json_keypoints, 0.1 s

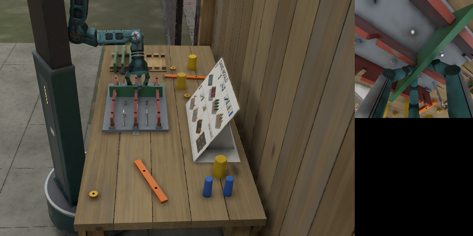R 222 -159 81, 4 4 -100, 42 90 5, 28, tips 0 -9 153, 30 17 152, -20 12 154. Base. Camera -591 -1558 1054, 49 65 -58, 82 -58 5
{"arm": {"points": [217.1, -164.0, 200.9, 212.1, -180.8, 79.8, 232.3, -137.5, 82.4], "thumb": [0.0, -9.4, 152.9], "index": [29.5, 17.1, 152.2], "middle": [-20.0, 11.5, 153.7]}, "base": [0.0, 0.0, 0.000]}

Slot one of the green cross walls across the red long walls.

{"arm": {"points": [217.0, -163.9, 190.8, 215.1, -174.5, 70.1, 229.4, -143.8, 71.9], "thumb": [0.0, -1.4, 148.9], "index": [27.5, 16.1, 153.2], "middle": [-17.0, 9.5, 150.7]}}
